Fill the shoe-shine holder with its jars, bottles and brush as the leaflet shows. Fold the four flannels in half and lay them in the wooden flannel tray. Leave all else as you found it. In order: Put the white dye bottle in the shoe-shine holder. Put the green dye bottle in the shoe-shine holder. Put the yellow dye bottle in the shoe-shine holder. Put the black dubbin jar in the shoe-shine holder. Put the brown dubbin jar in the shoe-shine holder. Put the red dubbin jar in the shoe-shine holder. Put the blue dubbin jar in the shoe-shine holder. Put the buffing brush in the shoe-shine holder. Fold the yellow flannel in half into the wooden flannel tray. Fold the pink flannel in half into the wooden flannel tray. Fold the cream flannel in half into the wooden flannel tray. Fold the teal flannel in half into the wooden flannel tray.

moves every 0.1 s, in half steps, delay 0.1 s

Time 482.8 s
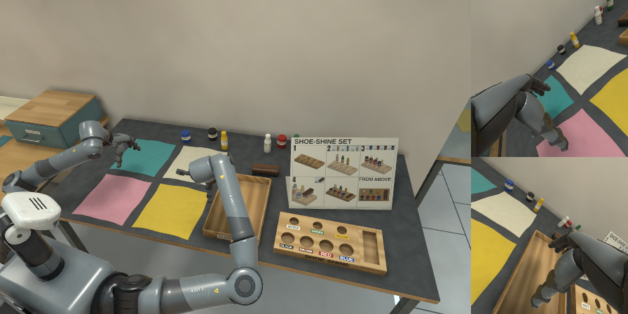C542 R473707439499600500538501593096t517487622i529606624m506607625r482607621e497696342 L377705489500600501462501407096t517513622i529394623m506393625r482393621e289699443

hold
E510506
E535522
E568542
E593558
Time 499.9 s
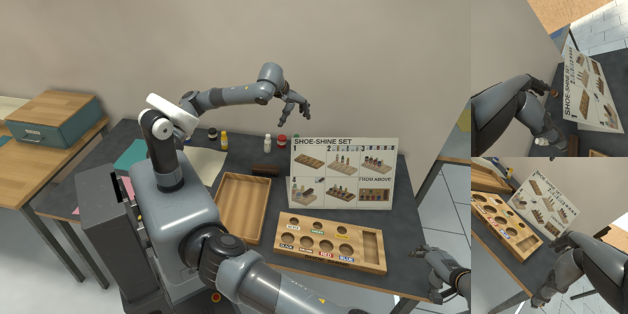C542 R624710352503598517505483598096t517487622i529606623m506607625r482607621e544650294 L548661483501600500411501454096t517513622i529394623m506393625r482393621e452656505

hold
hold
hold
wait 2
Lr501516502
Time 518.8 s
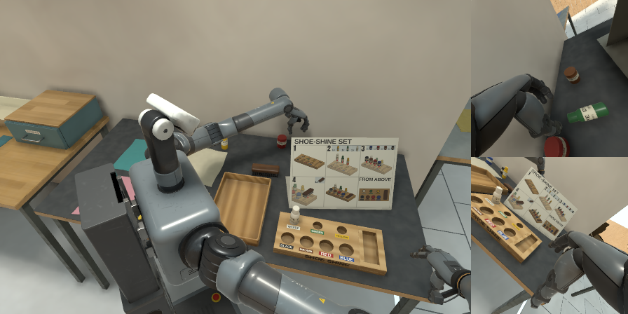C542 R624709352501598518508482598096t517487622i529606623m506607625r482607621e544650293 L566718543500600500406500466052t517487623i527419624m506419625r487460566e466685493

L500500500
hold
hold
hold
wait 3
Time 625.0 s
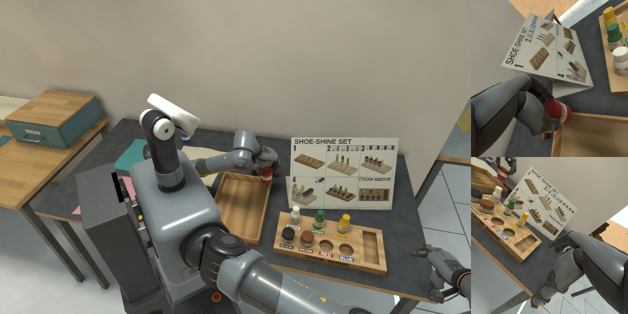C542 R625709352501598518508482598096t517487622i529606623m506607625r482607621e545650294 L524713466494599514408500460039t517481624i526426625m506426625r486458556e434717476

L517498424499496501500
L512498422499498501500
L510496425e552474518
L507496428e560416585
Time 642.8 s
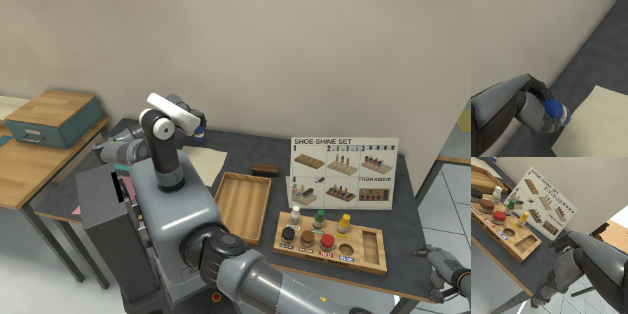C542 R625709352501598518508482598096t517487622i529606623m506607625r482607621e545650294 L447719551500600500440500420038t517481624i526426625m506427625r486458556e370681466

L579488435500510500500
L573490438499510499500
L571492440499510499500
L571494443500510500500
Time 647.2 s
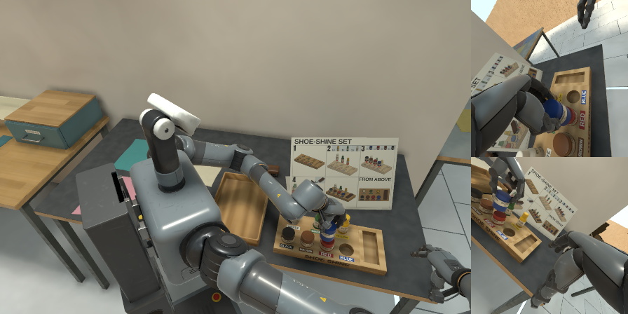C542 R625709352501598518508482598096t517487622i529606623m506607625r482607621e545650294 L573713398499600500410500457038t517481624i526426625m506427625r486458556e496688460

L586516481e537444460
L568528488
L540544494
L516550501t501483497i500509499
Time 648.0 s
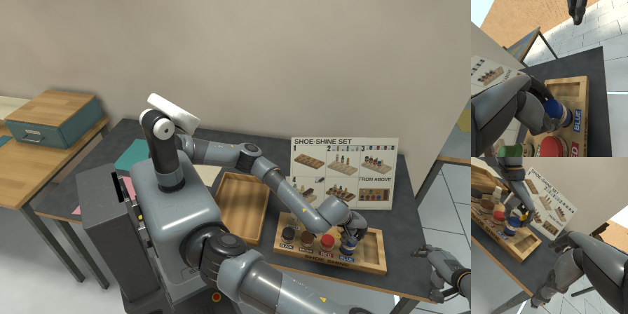C542 R625709352501598518508482598096t517487622i529606623m506607625r482607621e545650294 L590726395500600500409500457038t516481624i526426625m506427625r486458556e503680450

hold
hold
L499502501
L499506501501500499500
L500508500
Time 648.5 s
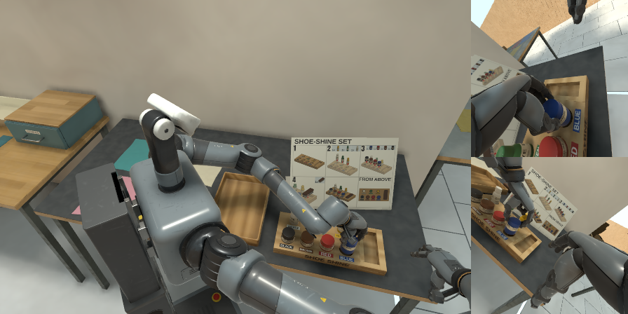C542 R625709352501598518508482598096t517487622i529606623m506607625r482607621e545650294 L590727395500600500409500457038t516481624i526426625m506427625r486458556e502680450

L499508499
L499510499
L500512500
L499514501
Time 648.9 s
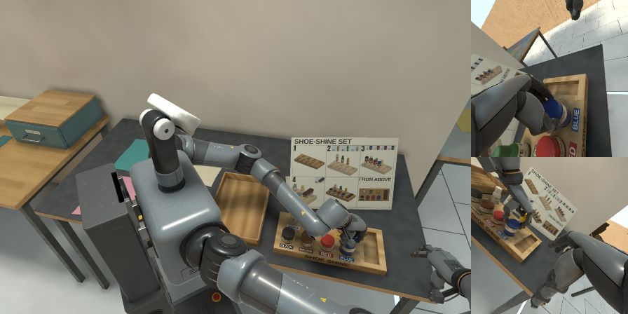C542 R625709352501598518508482598096t517487622i529606623m506607625r482607621e545650294 L590729395501600500409501458038t516481624i526426625m506427625r486458556e502681450

L499514501
L500514500
L500514500
L499512499
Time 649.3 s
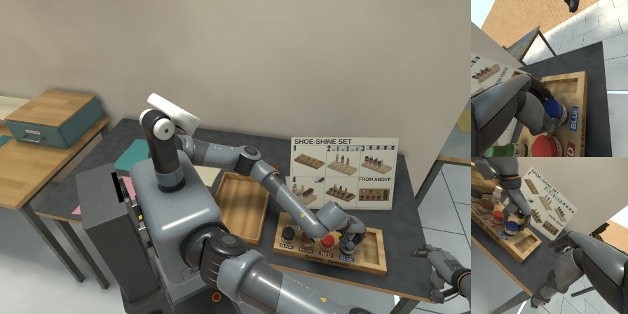C542 R625709352501598518508482598096t517487622i529606623m506607625r482607621e545650294 L590732395501600500409501457038t516481624i526426625m506427625r486458556e502683449

L499510499
L500506500
L500504500
hold
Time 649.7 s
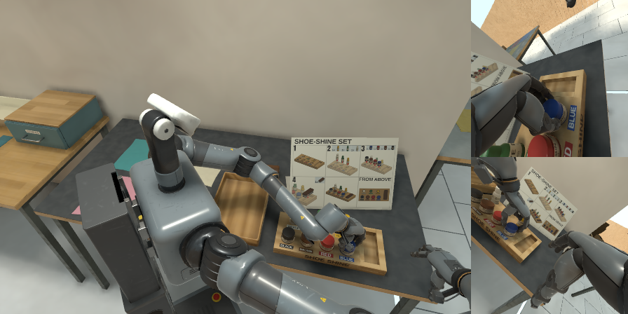C542 R625709352501598518508482598096t517487622i529606623m506607625r482607621e545650294 L590734395501600500409501458038t516481624i526426625m506427625r486458556e501684449

hold
L499504501t501488498i500506499m500505499
Lt500497500i500502500m500502500
Lt500501500i500499500m500499500
Lt500501500i500499500m500499500
Lt500502500i500498500m500498500
Lt500502500i500498500m500497500
Lt500506500i501493500m500493500r500501502
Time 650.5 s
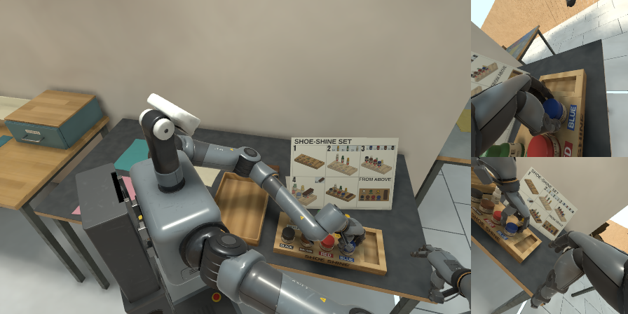C542 R625709352501598518508482598096t517487622i529606623m506607625r482607621e545650294 L590735395501600500409501458043t516483624i526424625m506425625r486458556e501684449

Li501495500m500495500r500501505
Lt501503500r500503506
Lr500502506
Lr500501505
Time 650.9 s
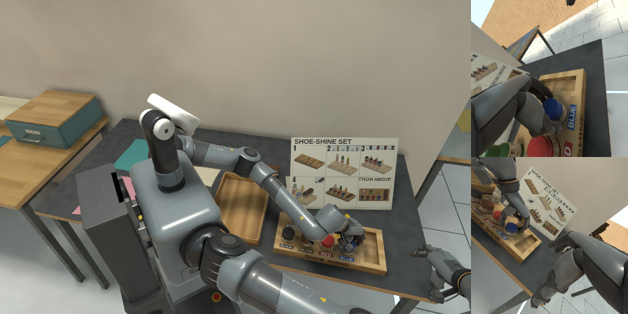C542 R625709352501598518508482598096t517487622i529606623m506607625r482607621e545650294 L590735395501600500409501458053t516488624i527418625m506419625r487459561e501684449

Li500501500r500500504
hold
hold
L500478500
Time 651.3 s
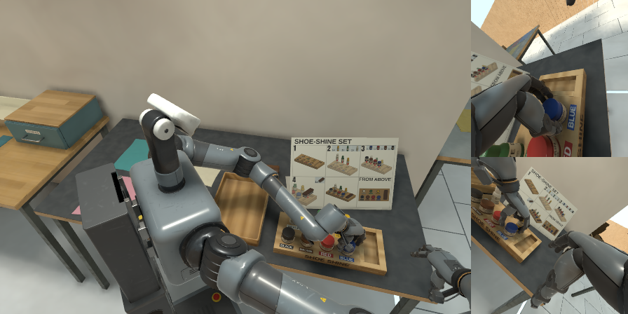C542 R625709352501598518508482598096t517487622i529606623m506607625r482607621e545650294 L590735395501600500409501458053t517488624i527419625m506419625r487460566e501684449

L499454499i500499500e507476510
L493430499
L486418500t500501500m500499500
L473426504
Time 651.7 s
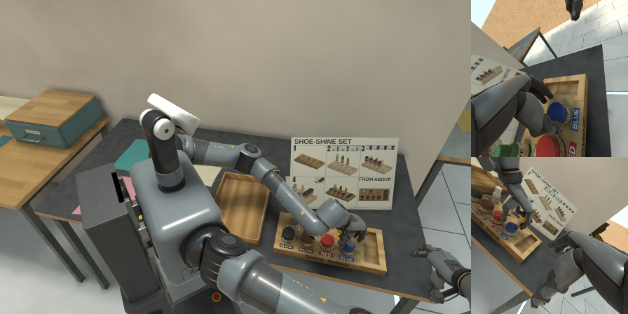C542 R625709352501598518508482598096t517487622i529606623m506607625r482607621e545650294 L589726395501600500409501457053t517488624i527419625m506419625r487460566e503680450

L460444511500500503500m500498500
L449464520500498503500m500499500
L441480526500496500500t500501500i500499500m500499500
L432488534500496500500e475508554
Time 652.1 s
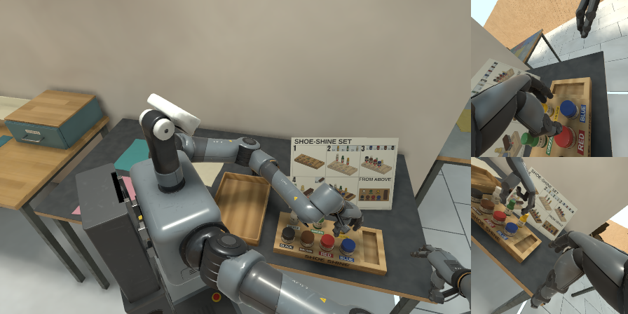C542 R625709352501598518508482598096t517487622i529606623m506607625r482607621e545650294 L581713397500600500410500457054t517489624i527418625m506418625r487460566e501678457

L425490541500496503500m500499500
L420492547500496503500
L417494550501496501500t500501500i500499500
L418494554501496501500
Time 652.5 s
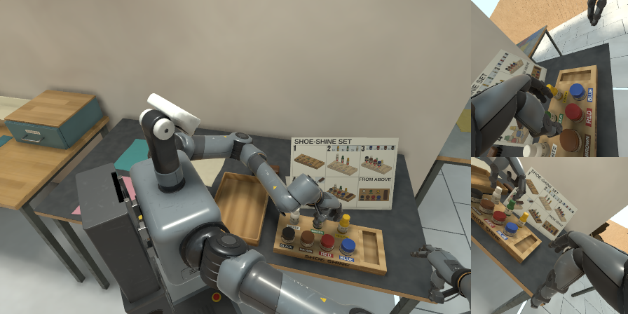C542 R625709352501598518508482598096t517487622i529606623m506607625r482607621e545650294 L566711405500600500411500454056t517489624i527418625m506417625r487460566e494681469

L420498555500496503500t500501500m500499500
L425500555500496503500e444512554
L434500555501494501500t500501500i500499500e445502553
L441500557501490501500
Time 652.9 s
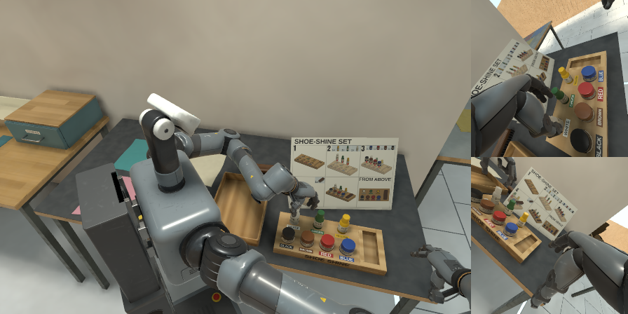C542 R625709352501598518508482598096t517487622i529606623m506607625r482607621e545650294 L549710417500600500412500452057t517490624i527417625m506416625r487460566e482685482

L446502560500486500500t500501500m500499500
L451504567499486501500
L454504572500486503500t500501500i500499500m500499500
L458506574501486501500
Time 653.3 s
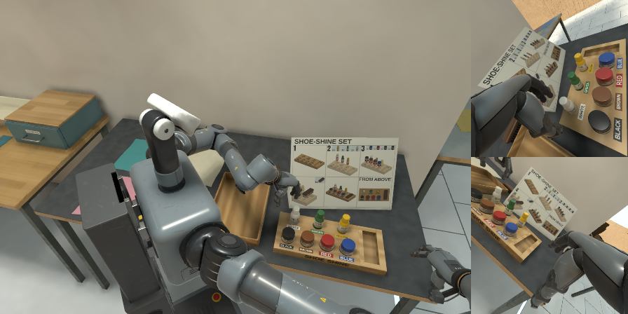C542 R625709352501598518508482598096t517487622i529606623m506607625r482607621e545650294 L537710430501600499417500445059t517491624i527416625m506416625r487460566e469686491

L465506569501486501500t500501500i500498500m500499500e428516521
L469504571500486500500e421572489
L471504578500486500500t500501500m500499500e415604461
L469508582501484501500e421588458
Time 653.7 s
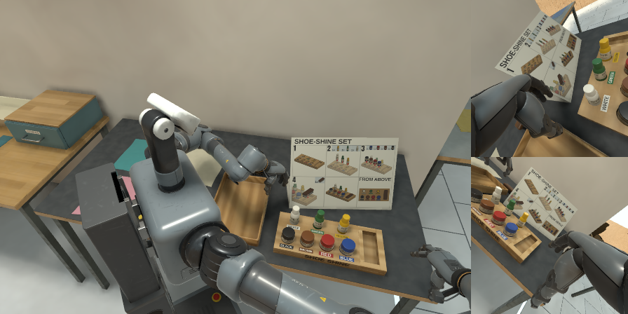C542 R625709352501598518508482598096t517487622i529606623m506607625r482607621e545650294 L529711445500600499423500436061t517491624i527415625m506415625r487460566e452692495

L471508581503482500500t500501500m500499500e429550472
L475508579501480499500t500501500e438522489
L476508578500476497500t500502500i500499500m500499500
L476508578499472496500
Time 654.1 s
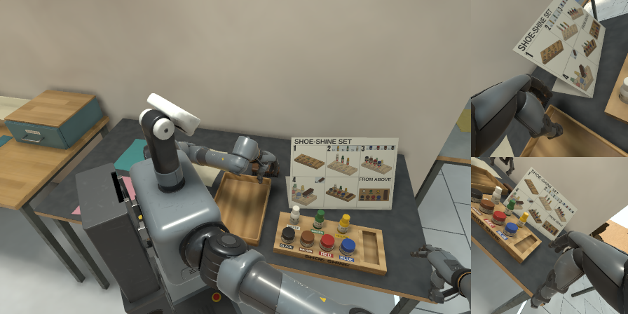C542 R625709352501598518508482598096t517487622i529606623m506607625r482607621e545650294 L522712463500600499432500427062t516492624i527414625m506414625r487460566e436705489

L478508579499470496500m500499500
L482510578500472497500
L485514578500472497500t500501500i500499500m500499500
L492516576499472496500m500499500e473496499
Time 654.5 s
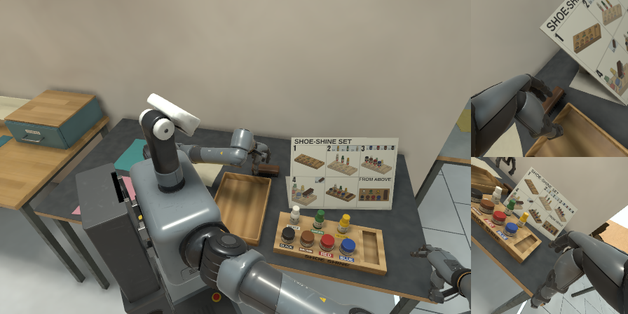C542 R625709352501598518508482598096t517487622i529606623m506607625r482607621e545650294 L518714480503600498448500414064t516494624i527413625m506413625r487460566e425705489

L499518572497472497500e486496500
L512524568500472497500
L524536564500472497500
L528546548500476497500
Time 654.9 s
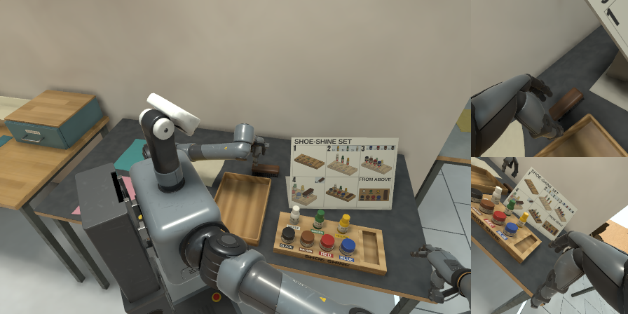C542 R625709352501598518508482598096t517487622i529606623m506607625r482607621e545650294 L517719496506600498468500405065t516494624i527413625m506412625r487460566e423704488

L526552531500480497500
L516550516500488497500
L507540504
L500526500
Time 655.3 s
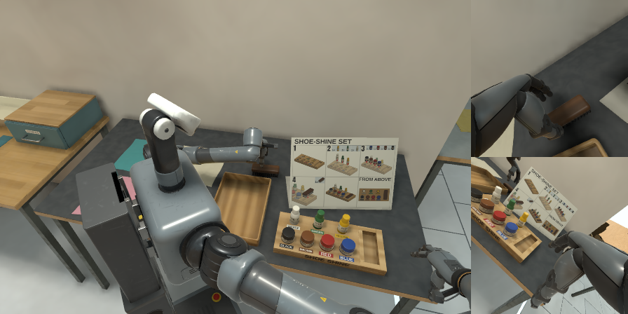C542 R625709352501598518508482598096t517487622i529606623m506607625r482607621e545650294 L523729504508600498482500402065t516494624i527413625m506412625r487460566e426707486

L500510500
hold
hold
L506514500
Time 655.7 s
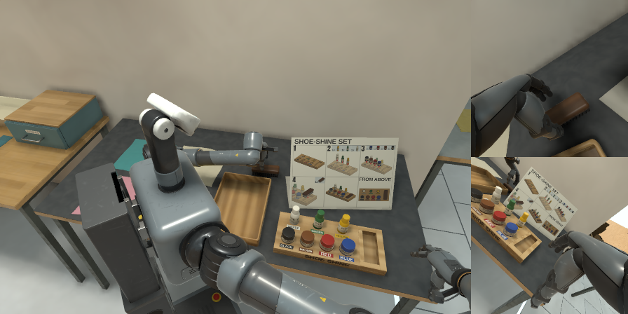C542 R625709352501598518508482598096t517487622i529606623m506607625r482607621e545650294 L523732504509600498482500402065t516494624i527413625m506412625r487460566e426708486

L511530500t500498500m500502500
L510538501i500499500
L504538501t501492500i500502500m500504500r500499498e496502499
L500530500t500497500r500500501
